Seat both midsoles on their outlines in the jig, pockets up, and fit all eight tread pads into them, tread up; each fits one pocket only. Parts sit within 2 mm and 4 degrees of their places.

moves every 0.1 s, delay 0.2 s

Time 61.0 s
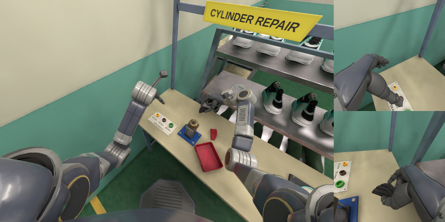C552 R560638367451586487473500596023t515520624i515573626m506543573r490540565l479539558e571617279 L485607362539587532563500422096t515512623i521394624m504394625r487393622l472396602e445622289

R500499499 B497495495
B493487485
B487477474
B482469464
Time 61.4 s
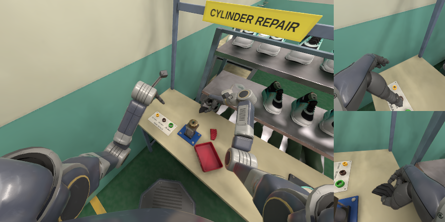C552 R561638366452586486473500596023t515520624i515574626m506543573r490540565l479539558e574617277 L485607362539586532563500422096t515512623i521394624m504394625r487393622l472396602e447622288

B477461456
B473455449
B470450443
B468447438
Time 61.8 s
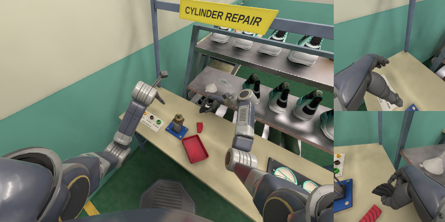C552 R561638366451586486473500596023t515520624i515573626m506543573r490540565l479539558e572617278 L485607361539587532563500422096t515512623i521394624m504394625r487393622l472396602e445622288

B466445436
B465445435
B466446436
B468448438
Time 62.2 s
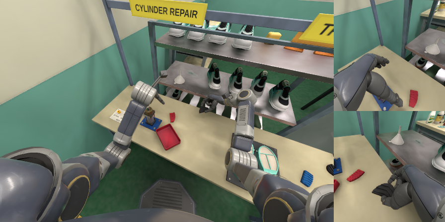C552 R560638366451586486473500596023t515520624i515573626m506543573r490540565l479539558e571617278 L485607362539587532563500422096t515512623i521394624m504394625r487393622l472396602e445622288

B470451443
B473456449
R497499500 B478462457
B483470465
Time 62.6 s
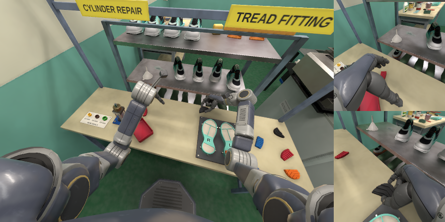C552 R560638367451586487473499596023t515520624i515573626m506543573r490540565l479539558e574617276 L484607362538587532563501422096t515512623i521394624m504394625r487393622l472396602e447622288

B488478475
B493487485
hold
hold
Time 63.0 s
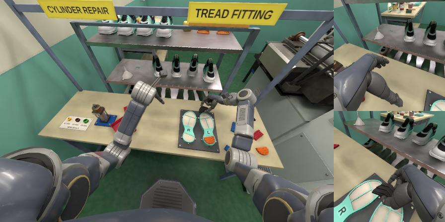C552 R559638367451586487473499596023t515520624i515573626m506543573r490540565l479539558e570617280 L484607363538587532563501422096t515512623i521394624m504394625r487393622l472396602e443622289

R502511504500502500500 B500500500
R507523506500504500500
R510528505500504500500
R508527504500504500500
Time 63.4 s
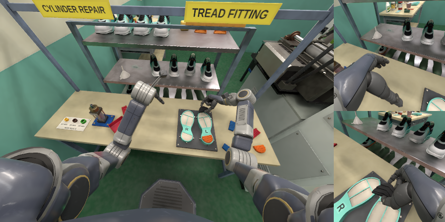C552 R561640368451586487474500596023t515520624i515573626m506543573r490540565l479539558e572617279 L485607362539587532563500422096t515512623i521394624m504394625r487393622l472396602e445622288

R504523502500504500500
R500517500501504499500
R498508499501503499500
R499501499
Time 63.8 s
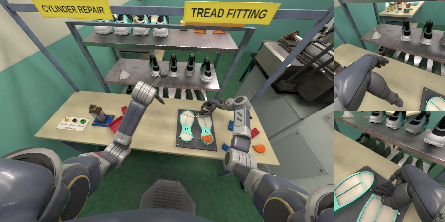C552 R564653370450586490480500598023t515520624i515573626m506543573r490540565l479539558e570619278 L485607362539587532563500422096t515512623i521394624m504394625r487393622l472396602e444622289

hold
R500499499
R500500499
R501501499499500500500
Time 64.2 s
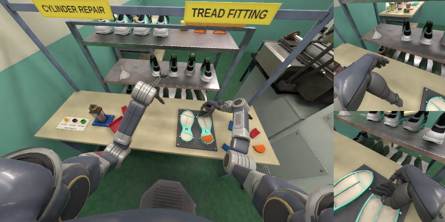C552 R564654371450586491482499598023t515520624i515573626m506543573r490540565l479539558e570619277 L485607362539587532563500422096t515512623i521394624m504394625r487393622l472396602e445622289

R503503500499501500500
R503504500
R501505499
R500505499
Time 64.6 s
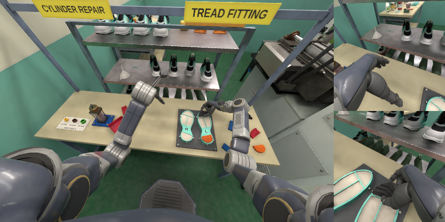C552 R565656371450586491483500599023t515520624i515573626m506543573r490540565l479539558e571619278 L485607362539587532563500422096t515512623i521394624m504394625r487393622l472396602e445622289

R499504499
hold
hold
hold
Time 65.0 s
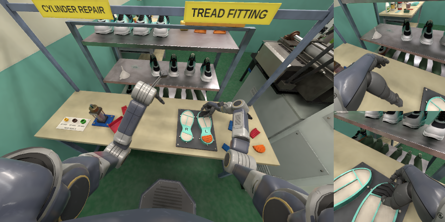C552 R565658371450586491483500599023t515520624i515573626m506543573r490540565l479539558e570619278 L485607362539587532563500422096t515512623i521394624m504394625r487393622l472396602e445622289

Rt500501500i500499500
Rt501500500i500499500
Rt500498500i500502500
Rt500497500i500503500
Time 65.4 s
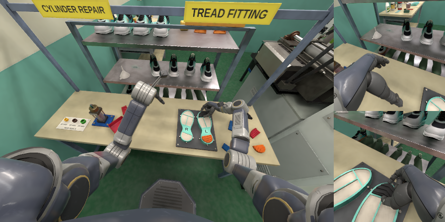C552 R565658371450586491483500599023t515520624i515574626m506543573r490540565l479539558e570619278 L485607362539587532563500422096t515512623i521394624m504394625r487393622l472396602e445622289

Rt500497500i500504500
hold
Ri500501500m500500501r500500501l500500501
Rt500499500
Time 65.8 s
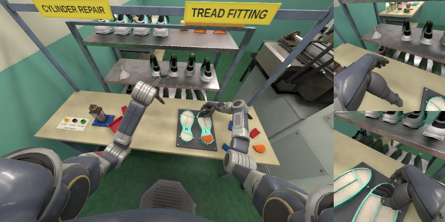C552 R565658371450586491483500599027t516518624i515577626m506543573r490540565l479539558e570619278 L485607362539587532563500422096t515512623i521394624m504394625r487393622l472396602e445622289

Rm500500501
Rm500500501
R500494499
R500484499
R500483499
R499491498
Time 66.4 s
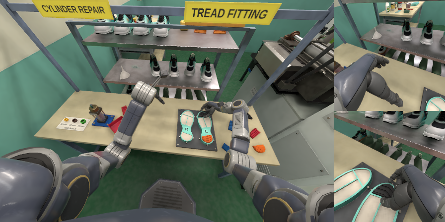C552 R565656371450586491483500599029t516516624i515578626m506543574r490540566l479539559e571619278 L485607362539587532563500422096t515512623i521394624m504394625r487393622l472396602e445622289

hold
hold
hold
R514493499500508500500t500498500i500502500
R529487499500516500500
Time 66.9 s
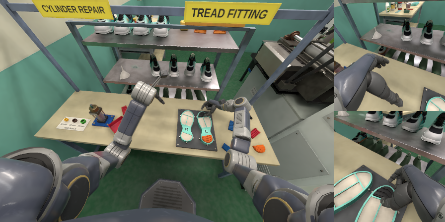C552 R565653371450586491483500599029t516516624i515578626m506543574r490540566l479539559e571618278 L485607362539587532563500422096t515512623i521394624m504394625r487393622l472396602e445622289

R535488498500518501500
R536492498500518501500
R536495499500519500500
R536497499500519500500
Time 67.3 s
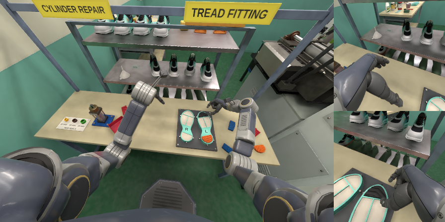C552 R575649371449586501502500600032t515515624i515579626m506543574r490540566l479539559e571620275 L485607362539587532563500422096t515512623i521394624m504394625r487393622l472396602e445622289

R535498499500518500500
R536499498500518500500
R536500498501518500500
R536500499501519500500
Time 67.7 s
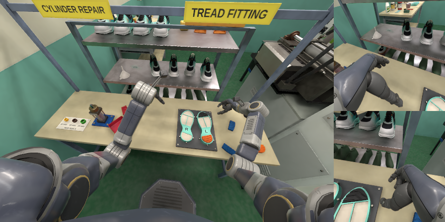C552 R591648371450586515530501595032t515515624i515579626m506543574r490540566l479539559e572621273 L485607362539587532563500422096t515512623i521394624m504394625r487393622l472396602e445622289

R535501499500519500500
R535501499500518500500
R535502499500518500500
R535503499500519500500
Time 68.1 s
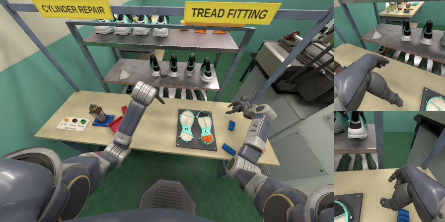C552 R610648372457585530559501581032t515515624i515579626m506543574r490540566l479539559e573621272 L485607362539587532563500422096t515512623i521394624m504394625r487393622l472396602e444622289

R535504499500519499500
R534505499500519499500
R534506500501519500500
R534507500501518500500
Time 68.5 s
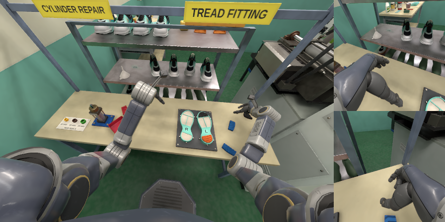C552 R626650372467585541579501561032t515515624i515579626m506543574r490540566l479539559e575620274 L485607362539587532563500422096t515512623i521394624m504394625r487393622l472396602e444622289

R533509499500518499500
R531511499500519499500
R524512499500519500500
R516511499500517500500
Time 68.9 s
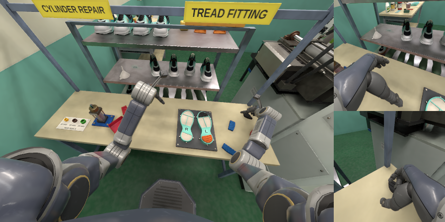C552 R642654372480585549593501537032t515515624i515579626m506543574r490540566l479539559e577616278 L485607362539587532563500422096t515512623i521394624m504394625r487393622l472396602e444622289

R508506500500511499500
hold
hold
hold
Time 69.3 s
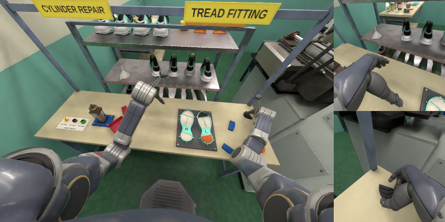C552 R649659373490585552599501517032t515515624i515579626m506543574r490540566l479539559e577615280 L485607362539587532563500422096t515512623i521394624m504394625r487393622l472396602e444622289

R500509498
R500519498
R500519498
R500512499
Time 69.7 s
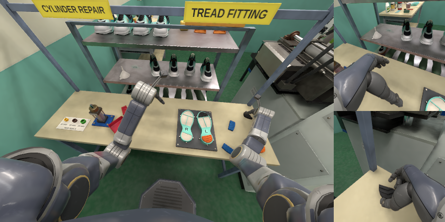C552 R649662372491585552599500517032t515515624i515579626m506543574r490540566l479539559e577614280 L485607362539587532563500422096t515512623i521394624m504394625r487393622l472396602e444622289

R499505499
hold
R499500498
Rt499500500
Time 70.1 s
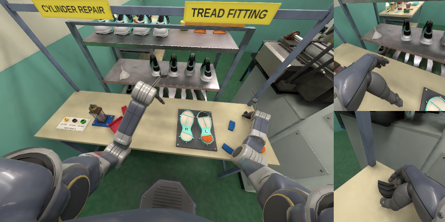C552 R649666372491585552599500517032t516515624i515579626m506543574r490540566l479539559e578614280 L485607362539587532563500422096t515512623i521394624m504394625r487393622l472396602e444622289

Rt499505500i500496500
R499498499i500495500
Rt499505500i500495500
Rt500504500i500494500
R499498499t500504500i500494500
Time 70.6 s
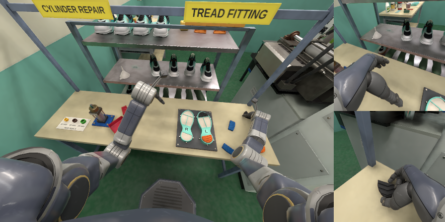C552 R649666372491585552599500517026t515519625i515575626m506543574r490540566l479539559e578614280 L485607362539587532563500422096t515512623i521394624m504394625r487393622l472396602e444622289

Rt500501500i500499500
Ri500498499m500500499
Rr500500499l500500499
hold
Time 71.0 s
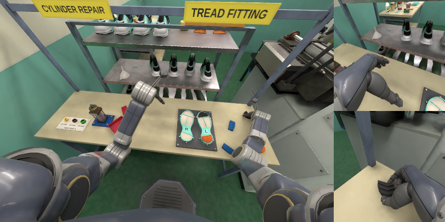C552 R649666372491585552599500517024t515520625i515573626m506543574r490540566l479539559e578614280 L485607362539587532563500422096t515512623i521394624m504394625r487393622l472396602e444622289

Ri500499500m500500499
hold
R499498499
hold
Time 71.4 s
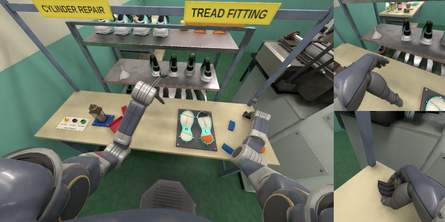C552 R649666372491585552599500517024t515519625i515573625m506543573r490540565l479539558e578614280 L485607362539587532563500422096t515512623i521394624m504394625r487393622l472396602e444622289

Rt500502500i500498500
hold
hold
hold
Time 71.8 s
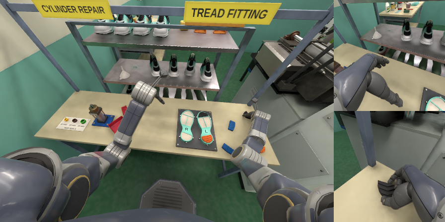C552 R649666372491585552599500517024t515519625i515573625m506543573r490540565l479539558e578614280 L485607362539587532563500422096t515512623i521394624m504394625r487393622l472396602e444622289

R499487499
R498478498500501500500
R493478491500508500500
R486483482500515500500t500502499
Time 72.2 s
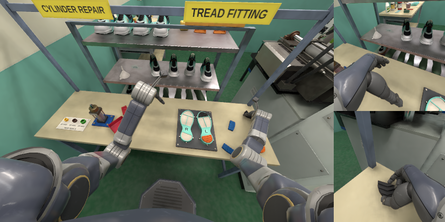C552 R649661372491585552599500517024t515520625i515573626m506543573r490540565l479539558e577615280 L485607362539587532563500422096t515512623i521394624m504394625r487393622l472396602e444622289

R483488476500518500500
R482491474500519500500
R482494475500519500500
R483495475500519500500
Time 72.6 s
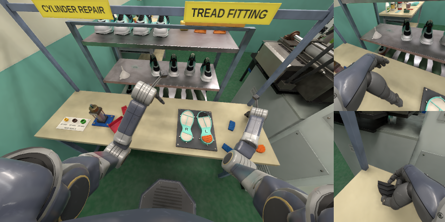C552 R643656363504585553600500491023t515520624i515573626m506543572r490540565l479539558e567621275 L485607362539587532563500422096t515512623i521394624m504394625r487393622l472396602e445622289

R483496474500519500500
R482497474500519500500
R481498475500519500500
R482499475500519500500
